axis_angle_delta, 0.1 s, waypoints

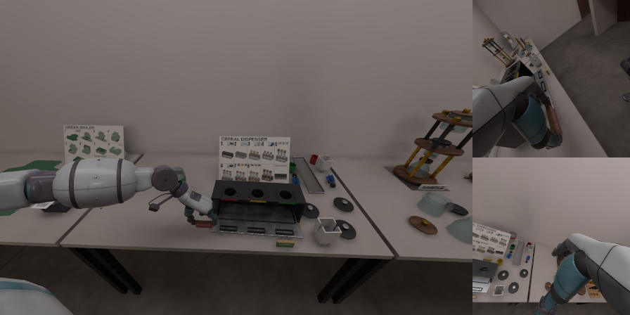R 633 -282 776, 0 0 -100, 100 0 0, 119, tips 21 -14 152, 30 130 154, 6 130 155. L 505 314 98, 2 0 -100, -33 94 -1, 42, tips 21 -16 153, 21 -101 155, 9 -56 79. Base. Camera 197 35 683, 76 33 -56, 39 -92 0

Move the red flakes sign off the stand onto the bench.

right position: -0.1 0.0 0.1; rotation: -0.08 -0.97 -0.24 0.2
left position: -0.6 3.2 0.0; rotation: -0.03 0.53 0.85 1.6; gripper: 2.6; thumb: 0.1 -1.5 -0.1; index: 0.1 1.5 -0.1; middle: 0.0 0.1 0.1
